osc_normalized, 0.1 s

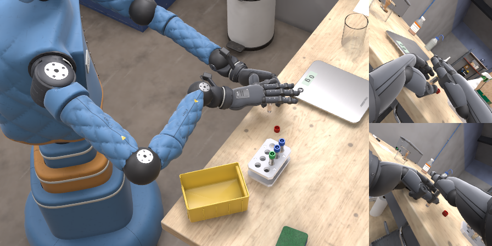R 641 -268 20, 51 -1 -86, 85 -11 51, 28, tips 58 103 74, 33 143 96, 6 153 102, -22 144 97. L 654 -264 40, 3 -99 -10, -100 -3 0, 25, tips 16 -26 124, 25 -67 125, 6 -68 125, -13 -40 67. Camera 314 -1375 1409, 5 62 -78, 98 -17 -7

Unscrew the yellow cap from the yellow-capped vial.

[0.000, 0.000, -0.010, 0.000, 0.000, 0.000, 0.41, 0.000, 0.000, 0.000, 0.000, 0.000, 0.000, 0.000, 0.000, 0.000, 0.000, 0.000, 0.000, 0.000, 0.000, 0.000, 0.000, 0.000, 0.000, 0.48, 0.000, 0.000, 0.000, 0.000, 0.000, 0.000, 0.000, 0.000, 0.000, 0.000, 0.000, 0.000]
